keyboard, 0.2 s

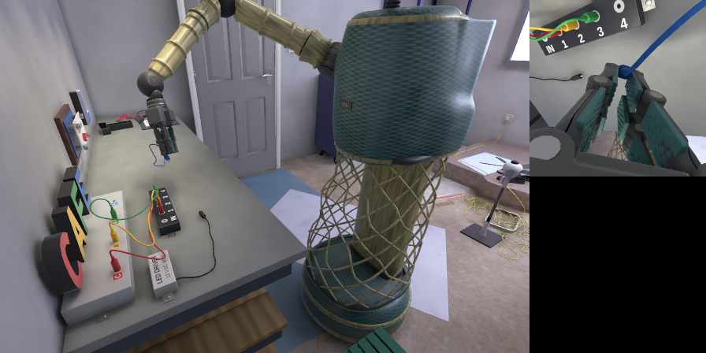R -353 339 883, 20 92 -33, 14 30 94, 12. Base. Camera 516, -1 46 89, 100 2 0

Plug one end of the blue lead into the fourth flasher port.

> a13 r1 s18 i3 q7 j10 x11
